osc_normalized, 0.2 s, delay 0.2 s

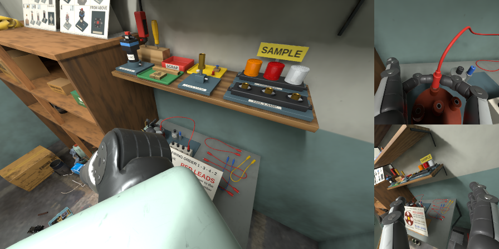R 407 -222 576, 51 86 -7, 80 -50 -34, 126, tips 0 -75 145, 23 74 147, 0 74 147, -23 74 147. L 271 782 121, 91 29 -29, 32 -95 6, 8, tips 0 14 127, 23 -84 143, 0 -12 129, -23 -89 140. Base. Head 61 43. Camera 91 72 810, 35 64 -68, 88 -48 0

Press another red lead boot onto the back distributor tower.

[0.000, 0.000, 0.000, 0.000, 0.000, 0.000, -1.00, 0.000, 0.000, 0.000, 0.000, 0.000, 0.000, 0.000, 0.000, 0.000, 0.000, 0.000, 0.000, -0.014, -0.003, 0.005, 0.000, 0.000, 0.000, 1.00, 0.000, 0.000, 0.000, 0.000, 0.000, 0.000, 0.000, 0.000, 0.000, 0.000, 0.000, 0.000, 0.000, 0.000, 0.000, 0.000, 0.000]
